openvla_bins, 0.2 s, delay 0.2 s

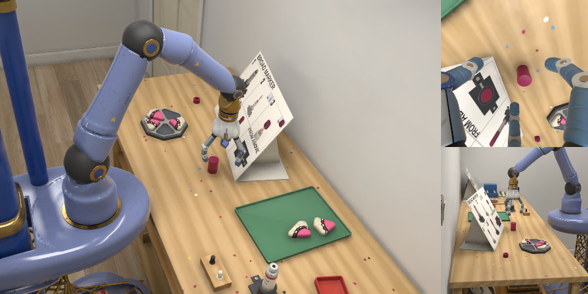R 6 22 1446, -11 76 64, -83 -43 36, 99, tips 0 -58 147, 49 29 147, -50 29 147. Base. Camera 1053, 10 -76 -64

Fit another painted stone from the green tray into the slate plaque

160 152 107 127 126 127 178 128 128 128 128 128 128 128 128 128 128 128 128
